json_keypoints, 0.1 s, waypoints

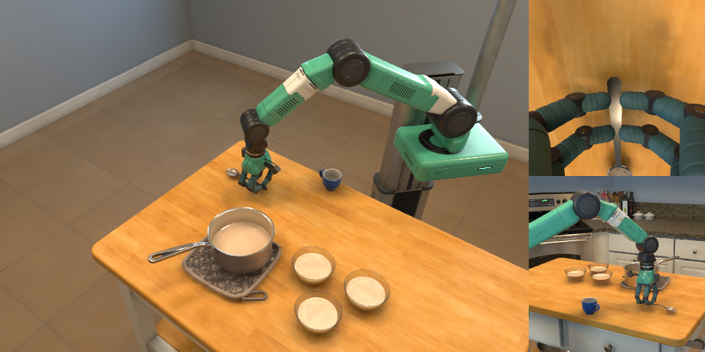R 34 -583 16, -10 4 -99, 66 -75 -10, 7, tips 18 -12 130, 18 11 130, -18 9 129, -18 -10 130. Camera 1124 -741 985, -75 13 -64, 16 99 0
{"arm": {"points": [46.1, -587.3, 134.8, 24.8, -572.5, 16.9, 42.5, -592.6, 14.2], "thumb": [18.4, -12.4, 129.7], "index": [18.4, 10.5, 129.5], "middle": [-18.4, 9.1, 129.4], "ring": [-18.4, -10.0, 129.9]}}

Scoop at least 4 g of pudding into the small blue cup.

{"arm": {"points": [46.4, -589.4, 121.7, 27.5, -577.7, 3.3, 40.7, -592.6, 1.4], "thumb": [18.4, -9.7, 128.1], "index": [18.4, 7.8, 128.7], "middle": [-18.4, 5.7, 126.8], "ring": [-18.4, -9.3, 129.6]}}
